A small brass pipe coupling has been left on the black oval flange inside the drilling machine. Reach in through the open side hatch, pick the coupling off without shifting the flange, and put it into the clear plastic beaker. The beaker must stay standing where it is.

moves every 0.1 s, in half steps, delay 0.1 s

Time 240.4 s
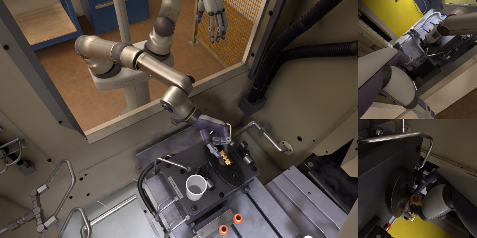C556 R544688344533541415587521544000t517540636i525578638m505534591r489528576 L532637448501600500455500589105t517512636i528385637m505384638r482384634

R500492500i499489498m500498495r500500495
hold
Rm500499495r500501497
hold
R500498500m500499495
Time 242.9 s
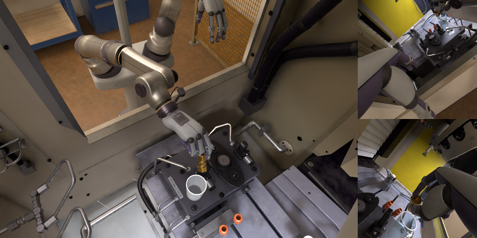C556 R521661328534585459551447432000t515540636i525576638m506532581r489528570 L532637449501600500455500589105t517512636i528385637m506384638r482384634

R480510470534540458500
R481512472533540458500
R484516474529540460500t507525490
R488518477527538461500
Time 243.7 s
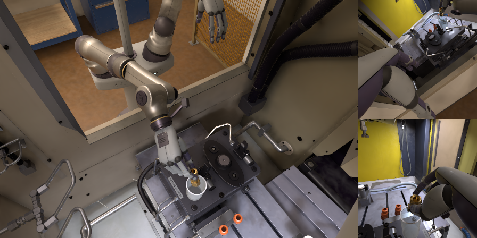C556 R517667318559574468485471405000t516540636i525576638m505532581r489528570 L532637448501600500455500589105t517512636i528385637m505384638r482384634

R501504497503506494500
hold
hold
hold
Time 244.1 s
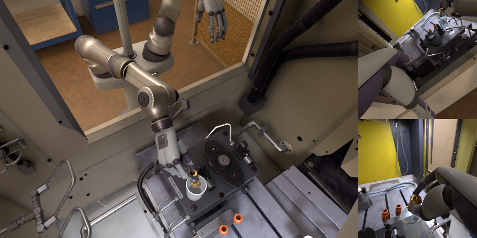C556 R517667318560573468482473405000t516540636i525576638m506532581r489528570 L532637448501600500455500589105t517512636i528385637m505384638r482384634

R504510498t506522491i498478493m500500498
R507522496499500503500t505518494i498483495
R509528495t505515495i498486496
R509528495499500503500t505513496i499488497
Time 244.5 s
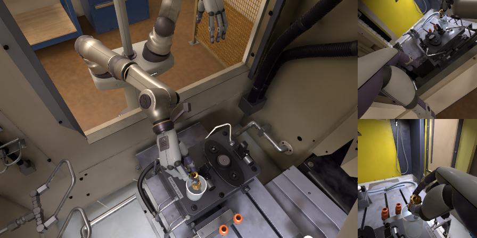C556 R518671317559574467482473406000t516540636i525577638m506532580r489528570 L532637448501600500455500589105t517512636i528385637m505384638r482384634

R507526496t504511497i499490498
R504518498t503510497i499491498
Rt502509497i499492498
Ri499492498
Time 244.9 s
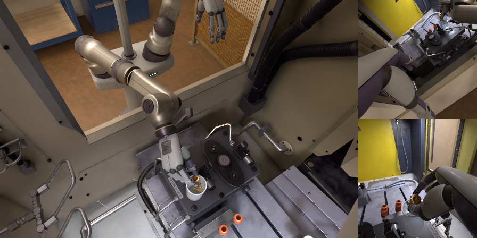C556 R519675317559574467482472406000t518539637i525577638m506532580r489528570 L532637448501600500455500589105t517512636i528385637m505384638r482384634

Rt502508497i499493498
Rt502508498
R500500500t501506499i499495499
Rt501502500i500498500m500500499
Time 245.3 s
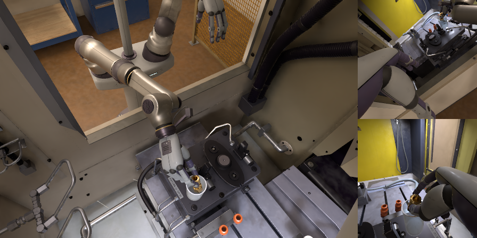C556 R519675317559574467482472406000t518539637i525578638m506532579r489528570 L532637448501600500455500589105t517512636i528385637m506384638r482384634

Rt500500499i500501500m500500501
Rt500499500i500501500m500500501
Rt500498500i500502500m500499500
Rt500498500i500502500m500500499
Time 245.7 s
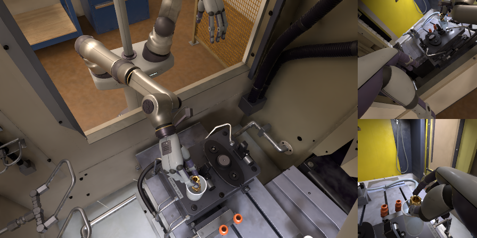C556 R519675317559574467482472406002t517537637i525579638m505532580r489528570 L532637448501600500455500589105t517512636i528385637m506384638r482384634

Rt500493500m500501507r500500507
Rt499490500i500499500m500502512r500501510
Ri500498500m500502513r500501510
Ri500496500m500503510r500502510
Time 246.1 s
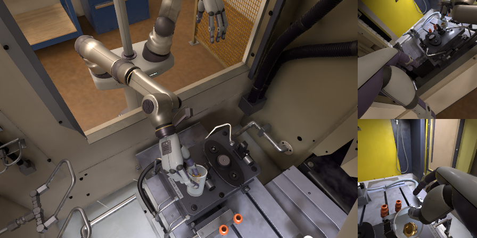C556 R519675317559574467482472406012t517528637i525580638m505533591r489529579 L532637448501600500455500589105t517512636i528385637m506384638r482384634

Rt500498500i500496500m500503507r500502508
hold
Rr500501503
Rm500500501
R501502497m500500501
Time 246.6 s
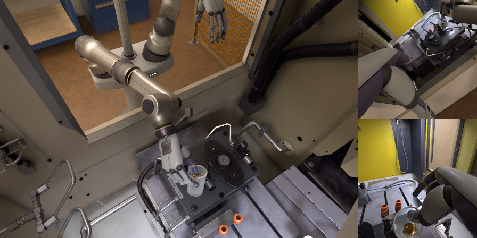C556 R519675317559574467482472406013t517527637i525576638m506536598r489531588 L532637448501600500455500589105t517512636i528385637m506384638r482384634

R503502496
R503500494496498497500
R505502493495496496500
R504502491495496496500
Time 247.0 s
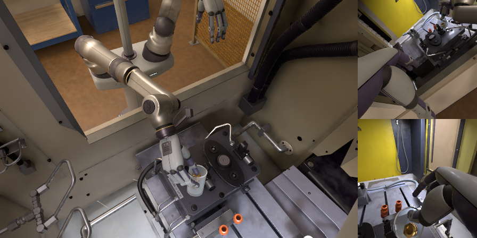C556 R520675316560573467483471406013t517527637i525576638m506536598r489531588 L532637448501600500455500589105t517512636i528385637m506384638r482384634

R502500490495496496500
R501500488495496496500
R502502490495498496500
R502500490495498496500
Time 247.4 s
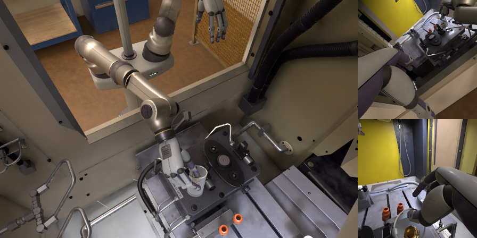C556 R520676314563570466485468406013t517527637i525576638m506536598r489531588 L532637448501600500455500589105t517512636i528385637m506384638r482384634

R501500488495496496500
R496500488495496496500
R500502491495498496500
R501502493496498497500
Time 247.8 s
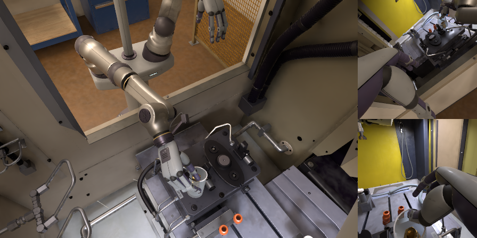C556 R520676311566567465486466407013t517527637i525576638m506536598r489531588 L532637448501600500455500589105t517512636i528385637m506384638r482384634

R500502496497498499500
hold
hold
hold
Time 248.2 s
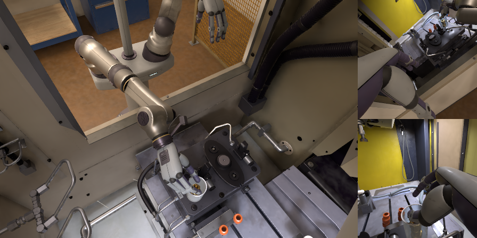C556 R520676311567566465486464408013t517527637i525576638m506536598r489531588 L532637448501600500455500589105t517512636i528385637m505384638r482384634

hold
R500484500496498497500
R498470501495496496500
R491466509503496501500
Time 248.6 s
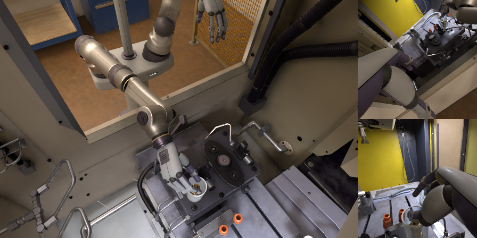C556 R520673311568564465487463408013t517527637i525576638m505536598r489531588 L532637448501600500455500589105t517512636i528385637m505384638r482384634

R483470520511496508500
R474468536514498513500
R464470548517500516500
R455468557517500516500
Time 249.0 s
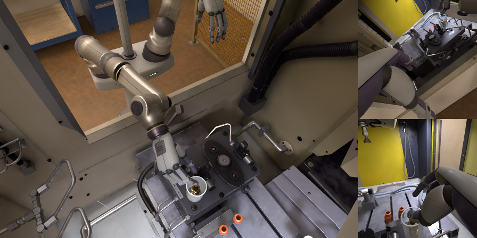C556 R515666318563572472491471405013t517527637i525576638m506536598r489531588 L532637449501600500455500589105t517512636i528385637m506384638r482384634

R443470572518498518500
R432466591519496519500
R420464602516494519500
R420470607515492517500
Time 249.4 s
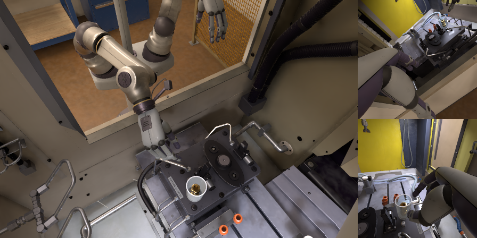C556 R501659336554583483496482402013t517527637i525576638m506536598r489531588 L532637448501600500455500589105t517512636i528385637m506384638r482384634

R418472608512492514500
R419474609511490512500
R418476612510490511500
R417478615507490510500
